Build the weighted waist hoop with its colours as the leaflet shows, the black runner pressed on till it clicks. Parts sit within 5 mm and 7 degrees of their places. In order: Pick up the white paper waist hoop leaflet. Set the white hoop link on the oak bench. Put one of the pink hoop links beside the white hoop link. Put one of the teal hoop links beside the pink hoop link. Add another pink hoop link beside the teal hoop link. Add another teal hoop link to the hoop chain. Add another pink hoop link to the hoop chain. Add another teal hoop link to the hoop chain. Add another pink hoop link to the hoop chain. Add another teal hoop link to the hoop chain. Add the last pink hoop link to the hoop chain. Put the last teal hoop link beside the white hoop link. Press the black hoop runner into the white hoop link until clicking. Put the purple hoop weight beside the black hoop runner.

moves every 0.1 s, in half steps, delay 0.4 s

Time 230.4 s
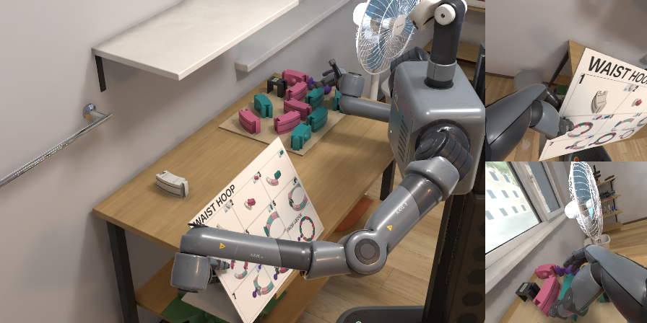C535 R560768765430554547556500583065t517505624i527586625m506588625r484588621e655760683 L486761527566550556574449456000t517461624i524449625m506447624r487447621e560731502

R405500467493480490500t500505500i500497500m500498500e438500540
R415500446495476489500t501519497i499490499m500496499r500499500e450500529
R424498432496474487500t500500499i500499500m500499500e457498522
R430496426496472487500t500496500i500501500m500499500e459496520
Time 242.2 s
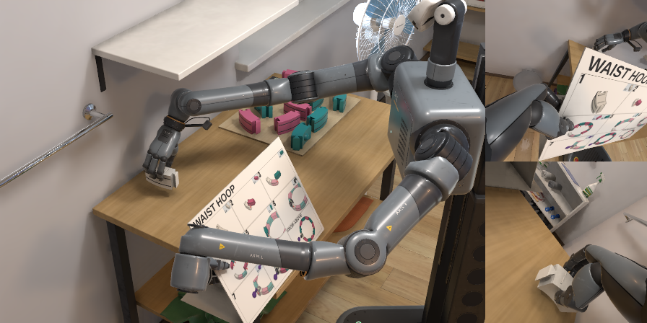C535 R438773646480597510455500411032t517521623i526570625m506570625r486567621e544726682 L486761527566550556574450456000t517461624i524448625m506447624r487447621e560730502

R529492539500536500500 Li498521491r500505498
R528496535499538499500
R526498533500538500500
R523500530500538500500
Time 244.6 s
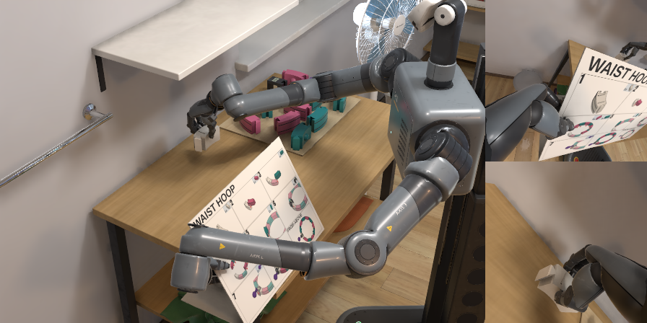C535 R467768684511598519414499552032t517521623i526569625m506570624r486567621e564740702 L486761527566550556574449456000t517461624i524449625m506447624r487447621e560731502

R514508517500536500500e488498487
R514510517500538500500
R512512519500536500500
R511512517501536499500
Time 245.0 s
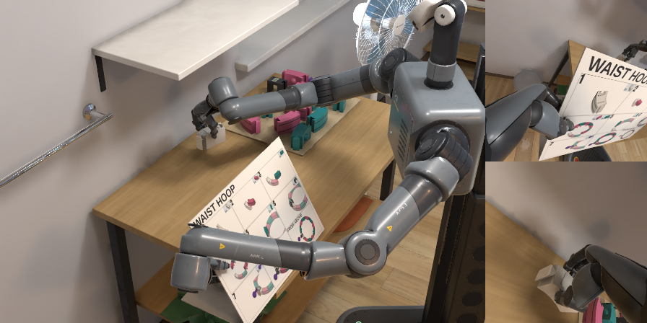C535 R470770689516598514435499576032t517521623i526569625m506570624r486567621e561742697 L486761527566550556574449456000t517461624i524449625m506447624r487447621e560731502

R511512517500536497500
R511514514500536500500e487488495
R511516514500536500500e485454525
R512518516500536500500e484442532
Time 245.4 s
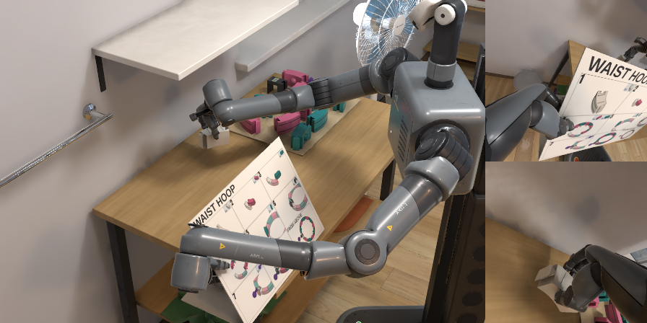C535 R473773693520598509459499591032t517521623i526569625m506570624r486567621e559742693 L486761527566550556574449456000t517461624i524449625m506447624r487447621e560730502

R514522517500536500500e487456518
R511522514500530500500e490476504
R508522512500524500500e492490497
R506522506499516499500
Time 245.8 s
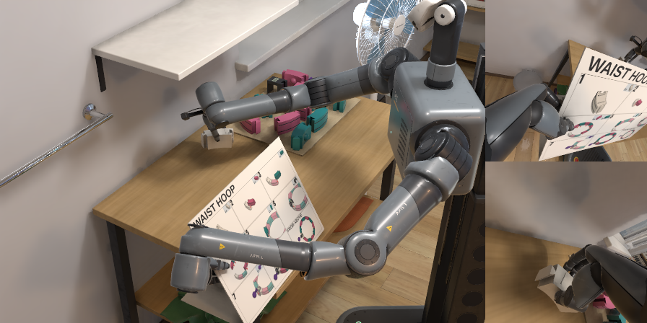C535 R476776696522598504486499599032t517521623i526569625m506570624r486567621e556734696 L486761527566550556574449456000t517461624i524449625m506447624r487447621e560731502

R503522503499510499500
R501518501
R501510501
hold
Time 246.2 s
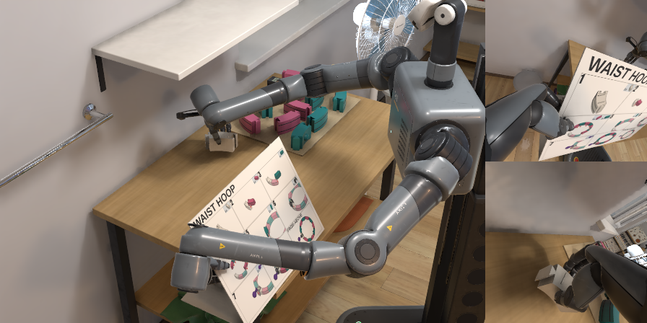C535 R478781698522598499508499600032t517521623i526569625m506570624r486567621e554732696 L486761527566550556574449456000t517461624i524449625m506447624r487447621e560731502

hold
hold
hold
R501498501500500503500
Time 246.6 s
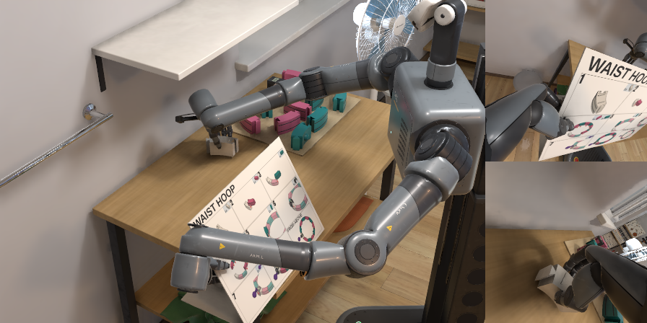C535 R478785699523597498511500599032t517521623i526569625m506570624r486567621e554733695 L486761527566550556574449456000t517461624i524449625m506447624r487447621e560730502

R503500500
R503504500500500503500
R501506501
R501508501
R500510500
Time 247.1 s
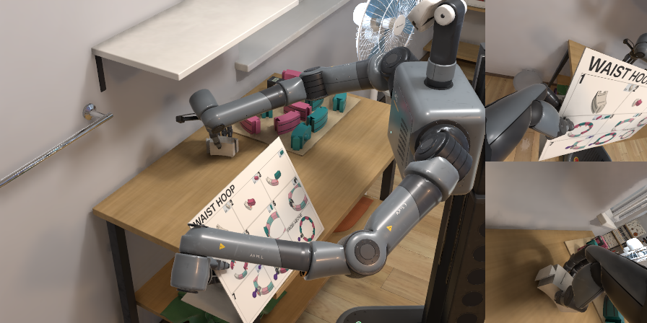C535 R478785699521598498511500599032t517521623i526569625m506570624r486567621e554733695 L486761527566550556574449456000t517461624i524449625m506447624r487447621e560731502

R500508500
R500508500
hold
R501506499
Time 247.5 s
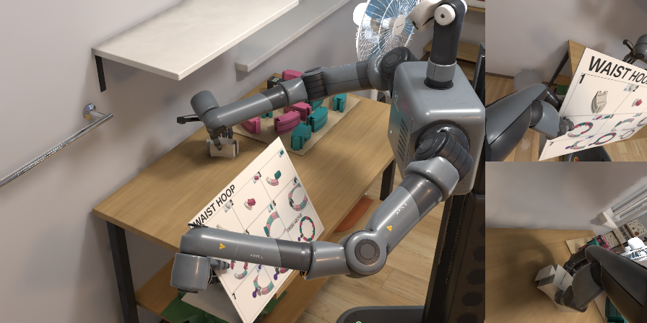C535 R478786699521598498511500599032t517521623i526569625m506570624r486567621e555733696 L486761527566550556574449456000t517461624i524449625m506447624r487447621e560730502

hold
Lt508465482i498519491m500506497
hold
R500500500
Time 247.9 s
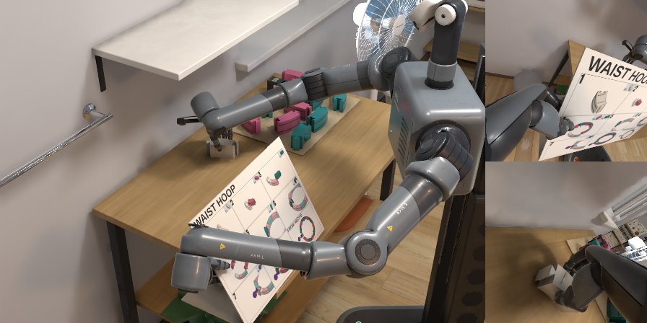C535 R478787699520598498511500599031t517521623i526569625m506570624r486567621e555734695 L486761527566550556574450456000t517461624i524448625m506447624r487447621e560730502

hold
hold
hold
hold
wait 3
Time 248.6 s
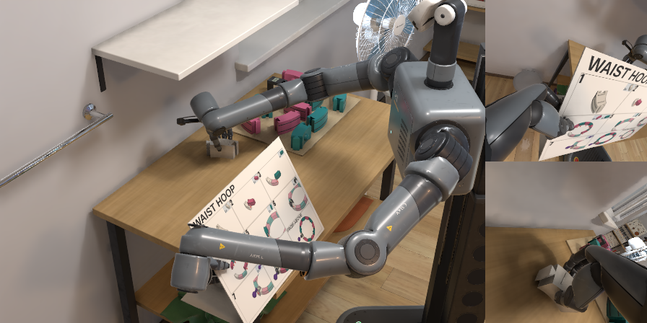C535 R478787699521598498511500599032t517521623i526569625m506570624r486567621e555734695 L486761527566550556574450456000t517461624i524448625m506447624r487447621e560730502

Rt501524493i499486496m500493498r500497499
Rt500507499i500496499m500498499r500499500
Rt500499500i500501500m500501500r500501500
Rt500499500i500501500m500501500r500501500
Rt500499500i500502500m500502500r500502500
Rt500499500i500502500m500502500r500503500
Rt500495500i501506500m500506500r499508500
Rt500492500i501508500m500508500r499510500
Rt500495500r499508500
hold
Rt500501500
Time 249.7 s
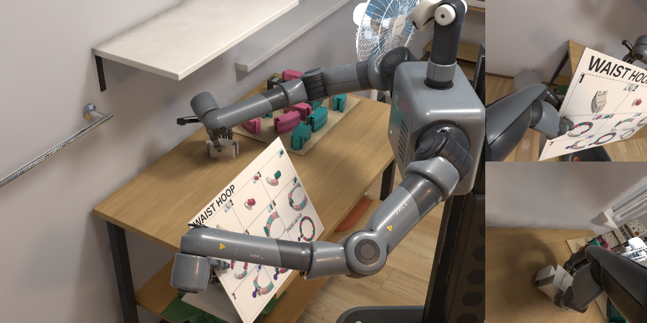C535 R478787699521598498511500599038t517518624i526573625m506573625r485571621e555734695 L486761527566550556574450456000t517461624i524448625m506447624r487447621e560730502

hold
R501494501
R501478501
R503460503e500478517
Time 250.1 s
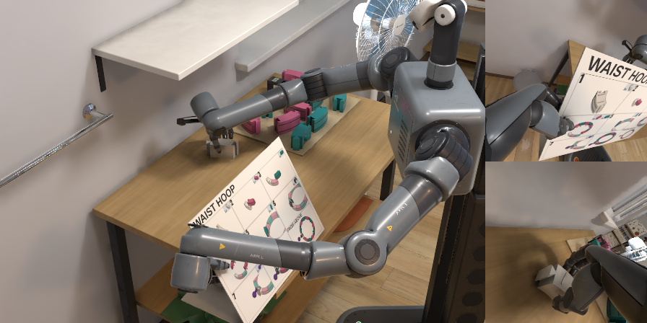C535 R478787699521598498511500599051t517513624i527580625m506580625r484580621e555734695 L486761527566550556574450456000t517461624i524448625m506447624r487447621e560730502

R507440510500502503500e501446538
R515432524500504503500e509424553
R534454553500508506500e530428566
R551484576501510510500e555438575
R557496586501512510500e564460567
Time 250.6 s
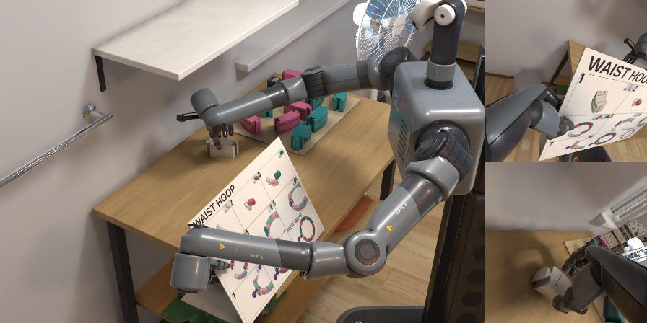C535 R479781699520598498511500599050t517513624i527580625m506580625r484580621e555728700 L486761527567550556574450456000t517461624i524448625m506447624r487447621e560731502

R557496589501512510500e568472557
R556496588501512510500e570472550
R556498588501512510500e568468543
R556498588503512511500
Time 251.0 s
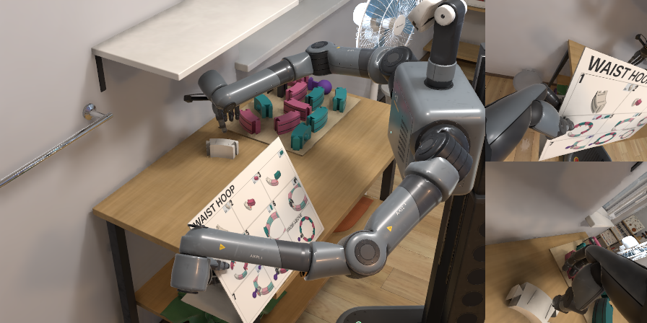C535 R486773712514599498517499599050t517513624i527580625m506580625r484580621e565715714 L486761527567550556574450456000t517461624i524448625m506447624r487447621e560730502

R556498588503512511500
R558498586504514510500
R556498585504514510500
R556498588504512510500
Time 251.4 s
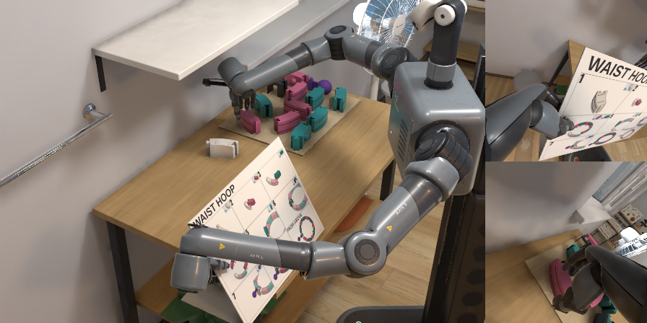C535 R498773731506600498526500597050t517513624i527580625m506580625r484580621e580708724 L486761527567550556574450456000t517461624i524448625m506447624r487447621e560730502

R556496588504512510500
R557496586504512510500
R556496585507512510500
R555494586507512510500
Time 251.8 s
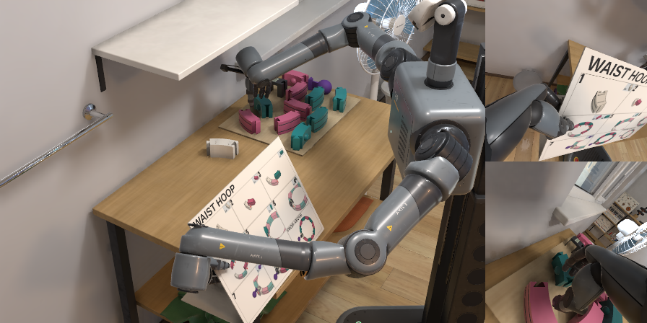C535 R510773751497600501535500594050t517513624i527580625m506580625r484580621e593700729 L486761527566550556574450456000t517461624i524448625m506447624r487447621e560730502

R555494586504512510500
R557494586505512509500
R557494586507512510500
R556494585507512510500
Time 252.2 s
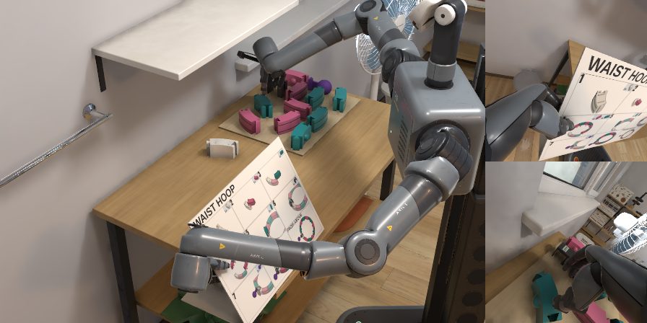C535 R522772770489599505543500590050t517513624i527580625m506580625r484580621e601691729 L486761527566550556574450456000t517461624i524448625m506447624r487447621e560730502

R555498586507512510500
R555506586507512510500
R553512582508512509500
R545514567507510507500
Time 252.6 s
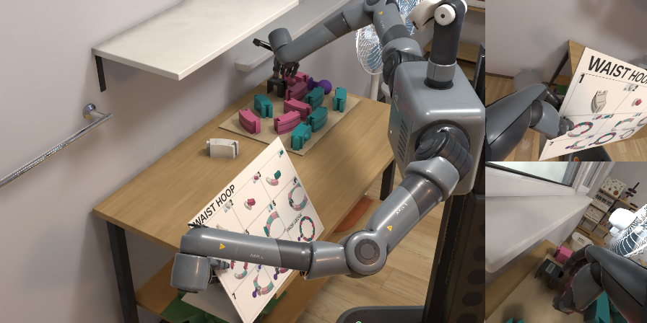C535 R533770787483598509550500586050t517513624i527580625m506580625r484580621e605686728 L486761527566550556574450456000t517461624i524448625m506447624r487447621e560730502

R533514549504508504500
R521518530503506503500
R511522514
R504514504
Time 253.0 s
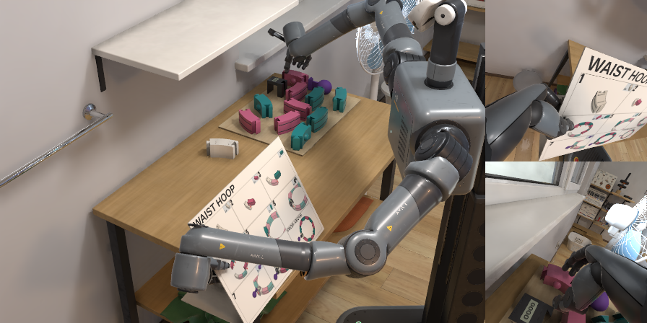C535 R546772808477596517559500581050t517513624i527580625m506580625r484580621e606686728 L486761527566550556574450456000t517461624i524448625m506447624r487447621e560730502

R501504501
hold
hold
hold
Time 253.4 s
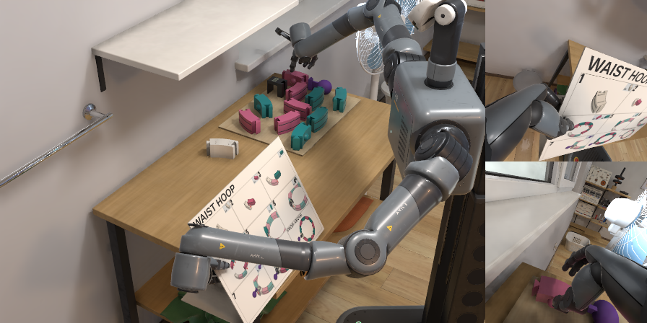C535 R549776814476595519561500579050t517513624i527580625m506580625r484580621e606689729 L486761527566550556574450456000t517461624i524448625m506447624r487447621e560730502

hold
hold
R499500499
hold
hold
Lt507466482r500506497
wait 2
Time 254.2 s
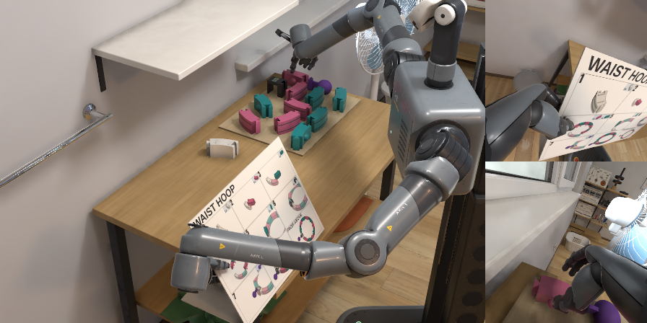C535 R549776814476595519561500579050t517513624i527580625m506580625r484580621e606690729 L486761527566550556574450456000t517461624i524448625m506447624r487447621e560730502

Re511508500
hold
Re514516503
Re520522503
Re523526503
Re523530503
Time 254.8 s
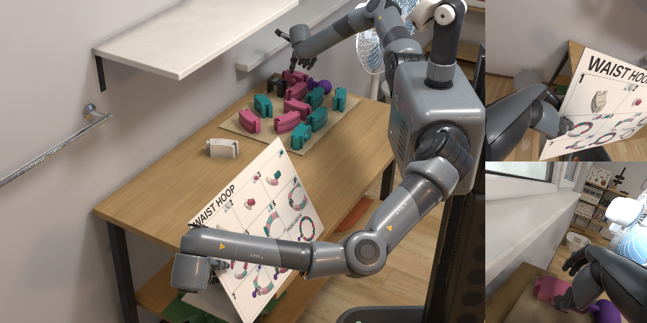C535 R550776814476595519561500579050t517513624i527580625m506580625r484580621e607691729 L486761527566550556574450456000t517461624i524448625m506447624r487447621e560731502

R500498500e528540503
Re531554504
R500498503501500501500e528566501
Re524574496
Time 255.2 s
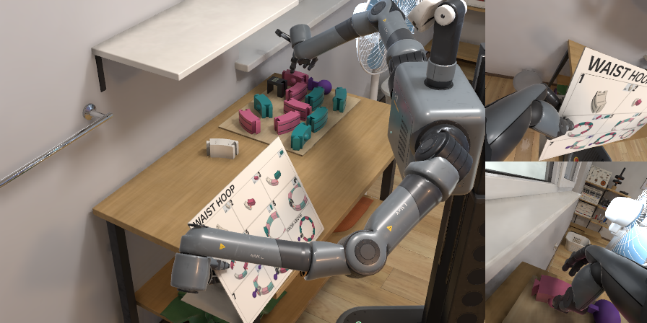C535 R549776814476595519561500579050t517513624i527580625m506580625r484580621e611697730 L486761527566550556574450456000t517461624i524448625m506447624r487447621e560731502

Re517576492
Re507578487
R497498500e498582483
R500498500e493578479
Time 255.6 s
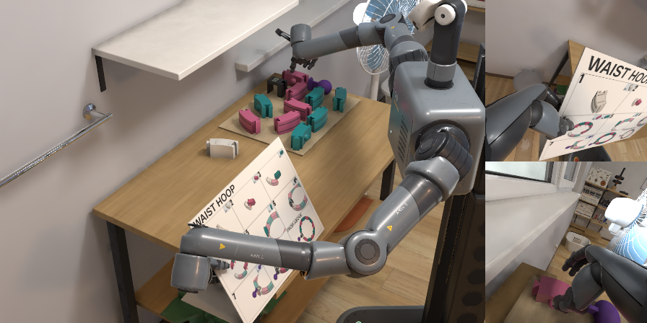C535 R549776814476595519561500579050t517513624i527580625m506580625r484580621e617710731 L486761527566550556574450456000t517461624i524448625m506447624r487447621e560731502

Re484574477
Re474570473
Re465566470
R497500500e460560469
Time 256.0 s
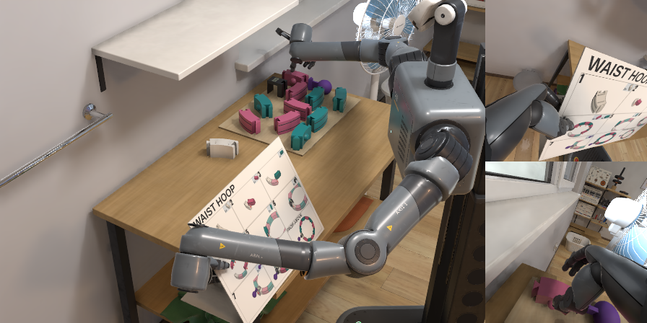C535 R550775814475595519561500579050t517513624i527580625m506580625r484580621e617727727 L486761527566550556574450456000t517461624i524448625m506447624r487447621e560731502

R499500501e455552468
R500500500e461538474
R500502500e481518485
hold
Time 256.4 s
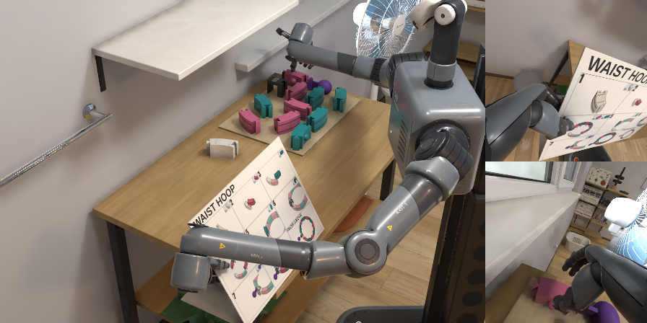C535 R549776814475595519561500579050t517513624i527580625m506580625r484580621e611742721 L486761527566550556574450456000t517461624i524448625m506447624r487447621e560731502

hold
R502506493
R505512487500502500500
R503518492
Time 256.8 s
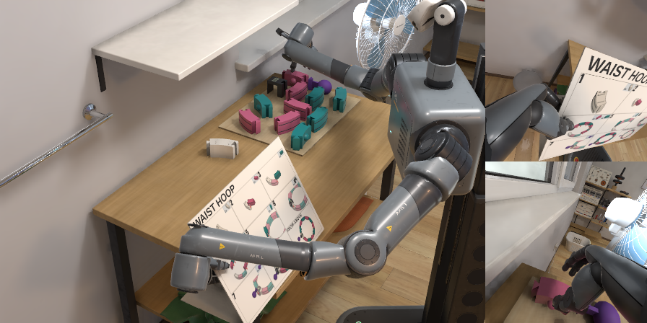C535 R549776814475595519561500579050t517513624i527580625m506580625r484580621e605746717 L486761527566550556574450456000t517461624i524448625m506447624r487447621e560731502

R500522497
R499526499
R500526500
R500522500
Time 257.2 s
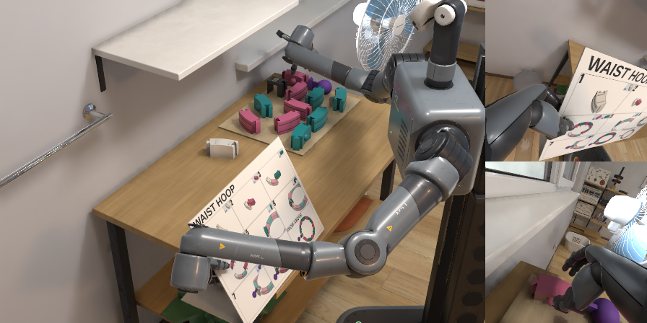C535 R550778812476595519562500579050t517513624i527580625m506580625r484580621e607748716 L486761527566550556574450456000t517461624i524448625m506447624r487447621e560731502

R500516500
R500510500
R500508500
hold
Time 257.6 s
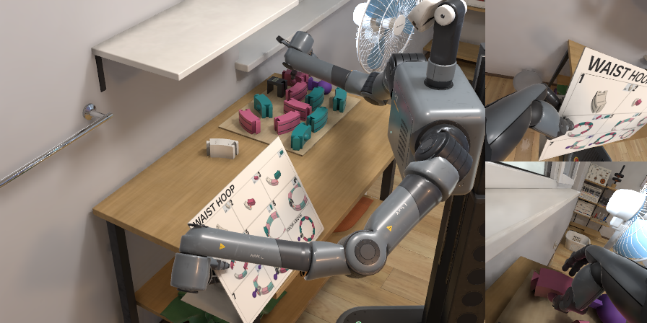C535 R550784812476595519562500579050t517513624i527580625m506580625r484580621e606749715 L486761527566550556574450456000t517461624i524448625m506447624r487447621e560731502

hold
hold
Rt500505500i500495500m500495500r500495500
hold
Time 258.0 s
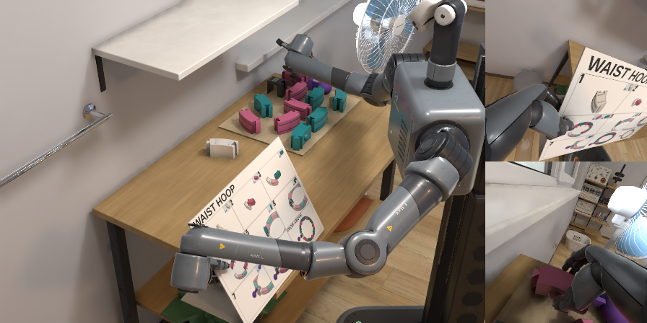C535 R550785812476595519562500579050t517513624i527580625m506580625r484580621e606750715 L486761527566550556574450456000t517461624i524448625m506447624r487447621e560731502

Rt500505500i500495500m500495500r500495500
Rt500504500i499495500m500495500r500495500
Rt500504500i500495500m500495500r500495500
Rt500499500i500498500m500499500r500495500
Rt500512498i500494499m500498499r500496500
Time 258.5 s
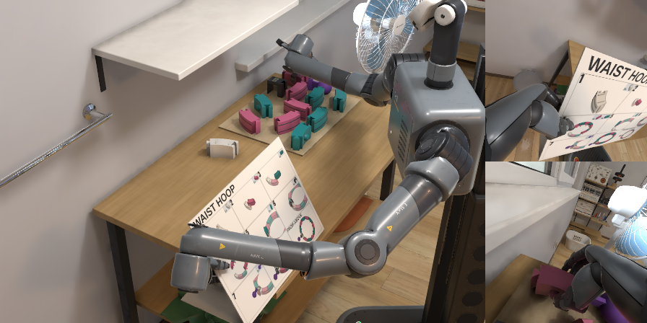C535 R550785812476595519562500579041t517517624i526575625m506575625r485575621e606750715 L486761527566550556574450456000t517461624i524448625m506447624r487447621e560731502

Rt502525494i499488497m500495498
Rt503534489i499483495m500491497r500495499
Rt503530490i499482495r500494498
R500490500t503531489i498479494m500489497
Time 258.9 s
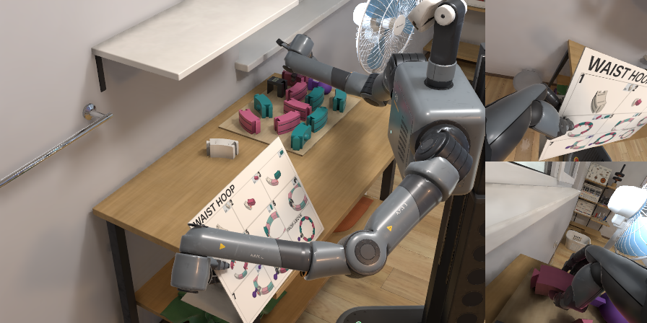C535 R550785812476595519562500579038t517518624i526573625m506573625r485570621e606750715 L486761527566550556574450456000t517461624i524448625m506447624r487447621e560731502

R500468500t503531490
R500440500
R499420496t503532489
R484422477500494500500
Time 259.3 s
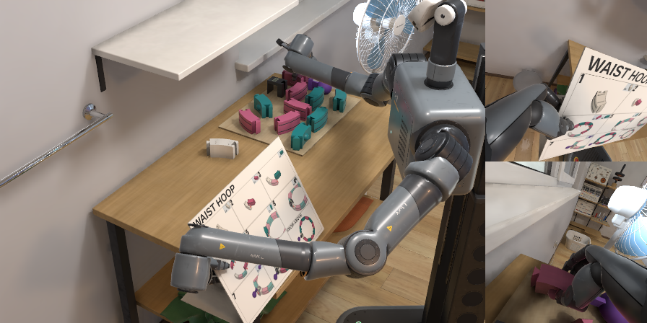C535 R550785812476595519562500579032t517523623i526571625m506571624r485569621e606750715 L486761527566550556574450456000t517461624i524448625m506447624r487447621e560731502

R459442448500484500500e508500500
R445462434500476500500
R443474435500468500500 Lt507466483m500507496
R444484432500468500500
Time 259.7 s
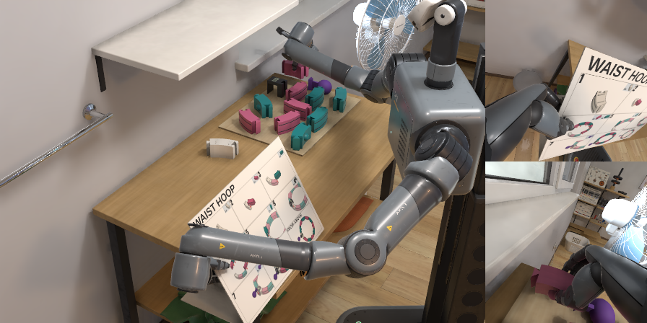C535 R548770810475595519560500580032t517523623i526571625m506571624r486568621e606747717 L486761527566550556574450456000t517461624i524448625m506447624r487447621e560731502

R441492424500474500500
R437496417500480500500
R435496415500484500500e486512488
R435498415497486500500e482510490
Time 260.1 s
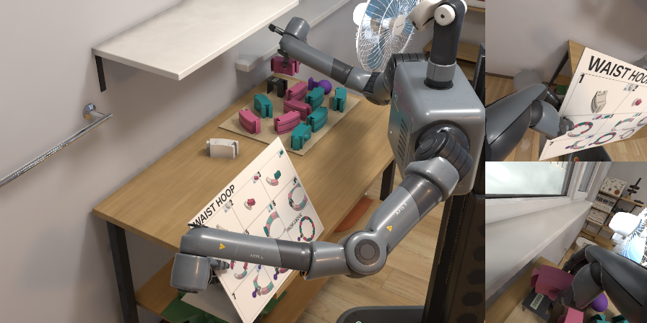C535 R536763795472595514542499591032t516523623i526571625m506571624r486568621e608750715 L486761527566550556574450456000t517461624i524448625m506447624r487447621e560731502

R435498415499486501500e475510488
R437500414499486501500e472510485
R437500414499484501500
R437500417500482500500
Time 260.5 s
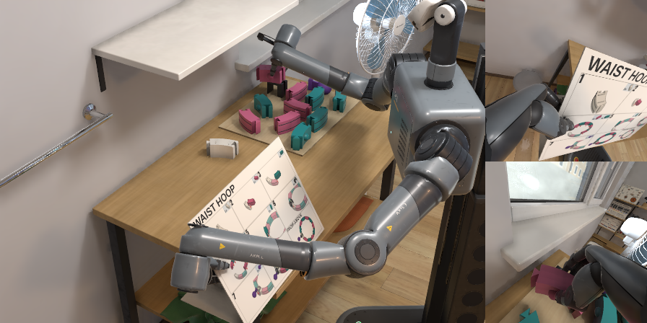C535 R522763776471595510530499595032t516523623i526571625m506571624r486568621e605753712 L486761527566550556574450456000t517461624i524448625m506447624r487447621e560731502

R437500417499482499500
R435502415499482499500
R435500415499480501500e465502486
R437502417499478501500
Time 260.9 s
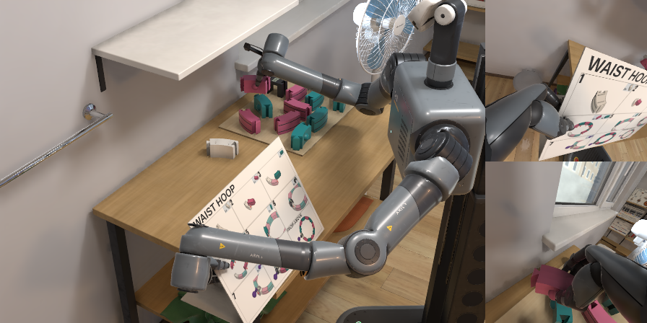C535 R508763757469595507518499598032t516523623i526571625m506571624r486568621e599755708 L486761527566550556574450456000t517461624i524448625m506447624r487447621e560730502

R435504418499478501500
R435506418500480500500
R435506415500480500500
R435508415499478501500
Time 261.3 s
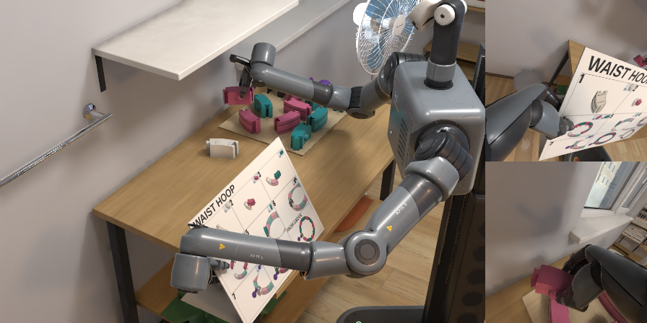C535 R494763738469595502504500600031t516523623i526571625m506571624r486568621e590756705 L486761527567550556574450456000t517461624i524448625m506447624r487447621e560731502

R437510417499478501500e461494479
R441514418500480500500
R445514420499480501500
R455516430499482501500t504532488r500496499
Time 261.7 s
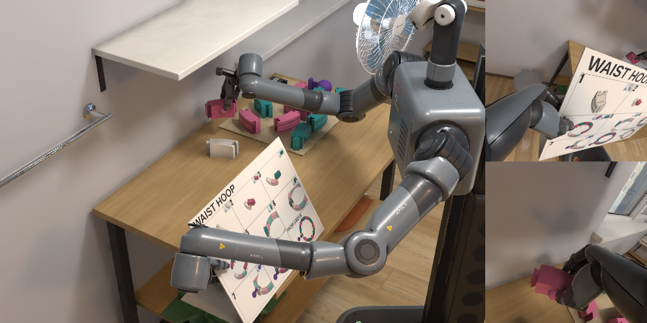C535 R479765719469595497488500599031t516523623i526571625m506571624r486568621e581756699 L486761527566550556574450456000t517461624i524448625m506447624r487447621e560731502

R464516448499488501500
R474518467499492501500
R479516484501494501500
R487512495
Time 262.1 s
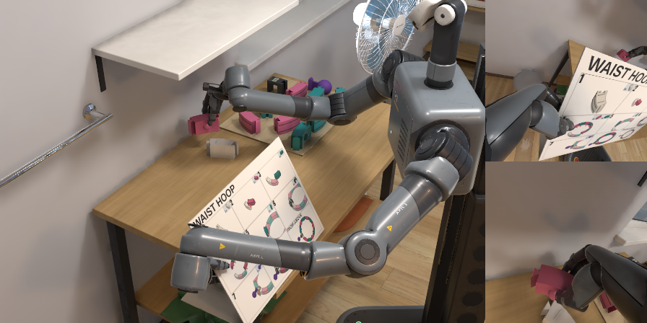C535 R467768702470595492473500596031t517523623i526571625m506571624r486568621e573755694 L486761527566550556574450456000t517461624i524448625m506447624r487447621e560731502

hold
R500500500499500501500
hold
hold
